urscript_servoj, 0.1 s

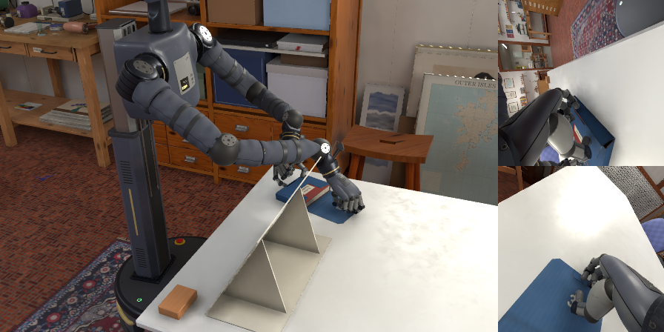R joints 58 13 -73 56 27 -66 71, 685 -115 747, -4 2 -100, 93 -35 -5, 11, tips 17 28 106, 17 65 108, 6 43 74, -10 40 66, -21 39 60. L joints 35 28 -57 95 74 -54 -109, 491 -8 772, 58 -37 -72, 66 73 16, 38, tips 13 -10 114, 15 -84 116, 6 -43 74, -10 -40 66, -21 -40 60. Torso joints 672. Base. Camera 830 -1519 1666, -28 84 -47, 96 29 -4
servoj([1.0149, 0.2262, -1.2692, 0.9689, 0.4648, -1.1444, 1.2436]) # right
rq_move(226) # right
set_thumb([0.017, 0.028, 0.106]) # right
set_index([0.017, 0.065, 0.108]) # right
set_middle([0.006, 0.043, 0.074]) # right
set_ring([-0.010, 0.040, 0.066]) # right
set_little([-0.021, 0.039, 0.060]) # right
servoj([0.6085, 0.4904, -0.9961, 1.6554, 1.2961, -0.9478, -1.8952]) # left
rq_move(154) # left
set_thumb([0.013, -0.010, 0.114]) # left
set_index([0.015, -0.084, 0.116]) # left
set_middle([0.006, -0.043, 0.074]) # left
set_ring([-0.010, -0.040, 0.066]) # left
set_little([-0.021, -0.040, 0.060]) # left
set_torso([0.672])
set_base([0.000, 0.000, 0.0000])

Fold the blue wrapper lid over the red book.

servoj([1.0399, 0.2181, -1.2544, 0.9338, 0.4873, -1.1409, 1.2053]) # right
rq_move(225) # right
set_thumb([0.017, 0.028, 0.107]) # right
set_index([0.017, 0.066, 0.107]) # right
set_middle([0.006, 0.043, 0.075]) # right
set_ring([-0.009, 0.040, 0.066]) # right
servoj([0.6024, 0.4834, -0.9959, 1.6291, 1.3152, -0.9454, -1.9124]) # left
rq_move(162) # left
set_thumb([0.022, -0.014, 0.114]) # left
set_index([0.014, -0.085, 0.116]) # left
set_middle([0.006, -0.044, 0.074]) # left
set_little([-0.021, -0.039, 0.060]) # left
set_base([0.000, 0.000, 0.0004])
